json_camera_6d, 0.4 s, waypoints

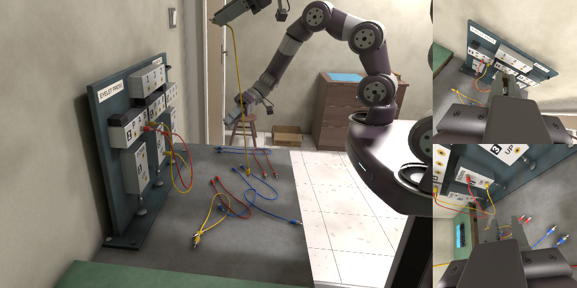R 43 -81 1081, -70 70 -11, 12 27 95, 26. L 11 -315 730, -84 44 33, -4 -65 76, 12. Base. Camera 592, 0 -91 -42
{"right": {"position": [0.043, -0.081, 1.081], "rotation": [-0.702, -0.657, 0.274, 0.117, 0.273, 0.955], "gripper": 0.026}, "left": {"position": [0.011, -0.315, 0.730], "rotation": [-0.544, -0.621, -0.564, -0.045, -0.650, 0.759], "gripper": 0.012}, "base": [0.000, 0.000, 0.000]}

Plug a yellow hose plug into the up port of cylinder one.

{"right": {"position": [0.043, -0.081, 1.081], "rotation": [-0.702, -0.657, 0.274, 0.117, 0.273, 0.955], "gripper": 0.026}, "left": {"position": [0.048, -0.312, 0.837], "rotation": [-0.670, -0.561, -0.486, -0.021, -0.640, 0.768], "gripper": 0.000}, "base": [0.000, 0.000, 0.000]}
